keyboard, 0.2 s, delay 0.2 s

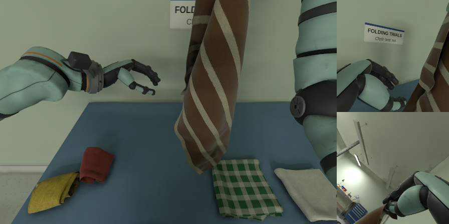R 89 -64 296, -82 47 -33, -44 -88 -17, 0, tips 11 34 104, 18 39 104, 5 42 105. L -37 191 317, 84 53 -7, -20 18 -96, 26, tips 13 -20 105, 18 -59 105, 4 -58 105. Base. Head 0 30. Camera 1322, 0 65 76, 100 0 0

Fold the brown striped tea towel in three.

L> d8 r2 s5 k3 q5 l4
